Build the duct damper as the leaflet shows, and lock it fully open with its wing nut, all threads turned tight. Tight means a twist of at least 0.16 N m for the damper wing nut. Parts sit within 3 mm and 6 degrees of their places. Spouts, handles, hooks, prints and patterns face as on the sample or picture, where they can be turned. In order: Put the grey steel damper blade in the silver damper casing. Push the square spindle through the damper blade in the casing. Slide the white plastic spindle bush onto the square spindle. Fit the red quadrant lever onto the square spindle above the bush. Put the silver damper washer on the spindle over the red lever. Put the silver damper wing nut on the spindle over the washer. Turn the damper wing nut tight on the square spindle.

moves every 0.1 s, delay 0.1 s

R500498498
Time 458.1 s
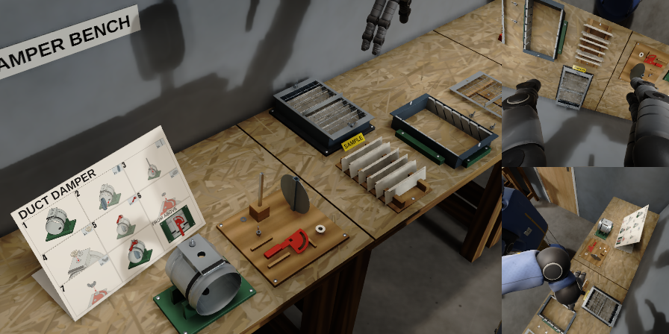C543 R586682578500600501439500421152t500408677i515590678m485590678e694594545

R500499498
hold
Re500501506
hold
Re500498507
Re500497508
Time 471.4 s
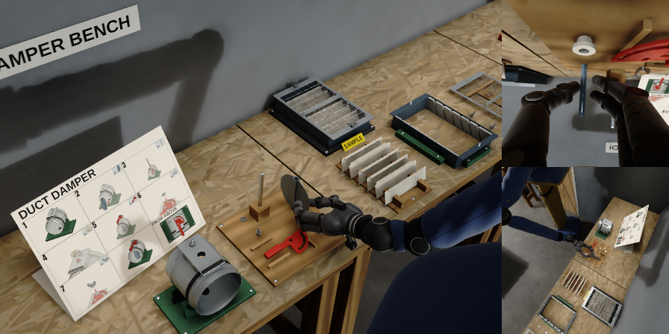C543 R537775512445542572421500439017t500480677i515519678m485519678e656654439

Rt500506500i500495500m500495500
Rt500506500i500495500m500495500
Rt500506500i500495500m500495500
Rt500505500i500495500m500495500
Ri500495500m500495500
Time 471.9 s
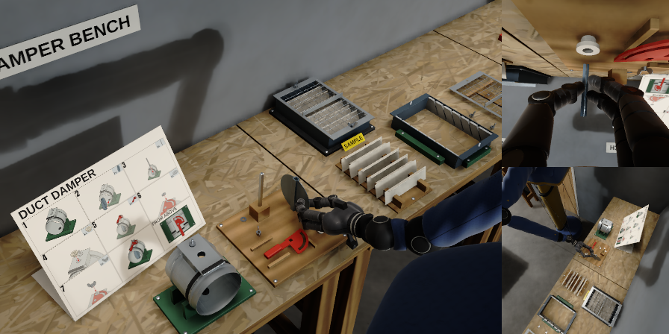C543 R537775512445542572421500439001t500489677i515513678m485512678e656654439

Rt500504498i500497499m500498499
Rt500510495i500493497m500494497
Rt500516492i500489495m500489495
Rt500517491i500488494m500488494
Ri500487494m500487494
hold
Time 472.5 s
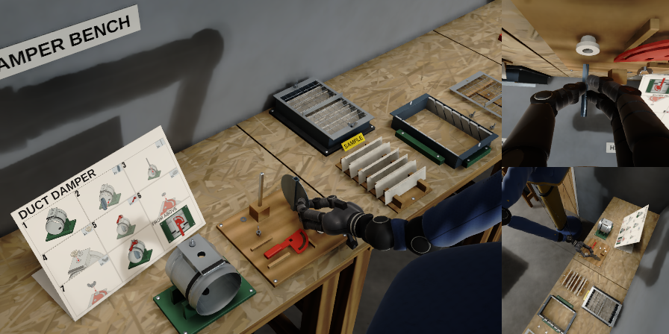C543 R537775512445542572421500439000t500491676i515510678m485510678e656654439

hold
Rt500516492
R501498498
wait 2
R501492498
R501485497
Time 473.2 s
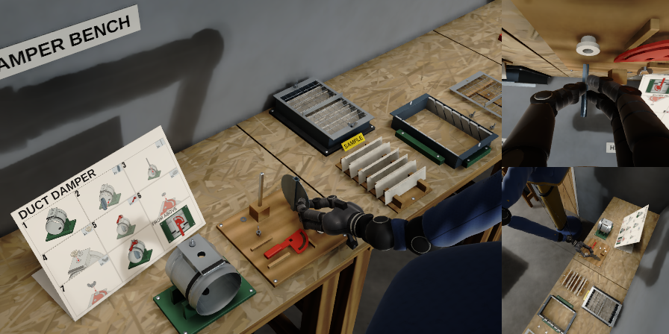C543 R538775512445542572421500439000t500491676i515510678m485510678e656654439

R502477496
R504474491
R511479478
R517488463
R519495453
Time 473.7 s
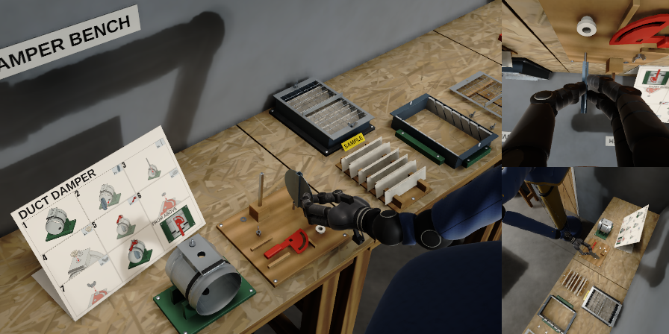C543 R541766506445542572421500439000t500491676i515510678m485510678e657644439

R517499449
R510502446
R501502445
R492502446
R485502448501500501500
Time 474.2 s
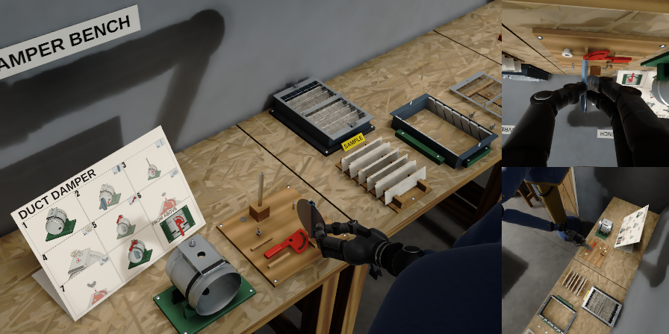C543 R546766480445542572421500439000t500491676i515510678m485510678e658642438

R479502448
R476502449501500502500
R476502450
R476502450
R474501450
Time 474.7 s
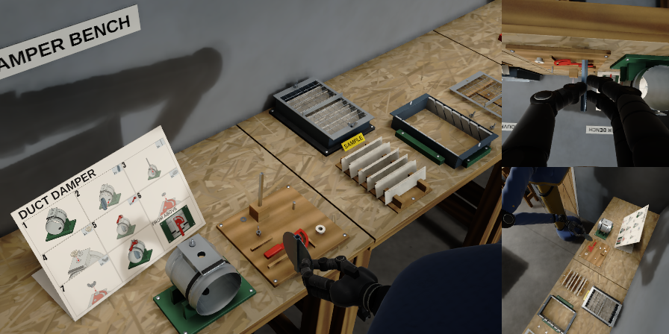C543 R534768454444542572421499439000t500491676i515510678m485510678e658665436

R472502451e491561486
R470502454501500501500e487564483
R467501456
R464501458
R461500461
